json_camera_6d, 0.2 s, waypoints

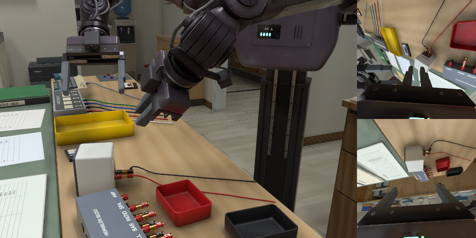R -176 -65 693, 10 90 -43, 99 -5 13, 102. L -68 -9 630, -54 51 67, 11 83 -55, 18. Camera 368, 0 -95 -32
{"right": {"position": [-0.176, -0.065, 0.693], "rotation": [-0.096, 0.443, 0.892, 0.991, -0.046, 0.129], "gripper": 0.102}, "left": {"position": [-0.068, -0.009, 0.630], "rotation": [0.838, 0.223, 0.498, 0.107, 0.828, -0.551], "gripper": 0.018}}

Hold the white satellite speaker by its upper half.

{"right": {"position": [-0.177, -0.045, 0.700], "rotation": [-0.096, 0.443, 0.891, 0.991, -0.046, 0.129], "gripper": 0.102}, "left": {"position": [-0.068, 0.011, 0.638], "rotation": [0.838, 0.223, 0.498, 0.107, 0.828, -0.551], "gripper": 0.018}}
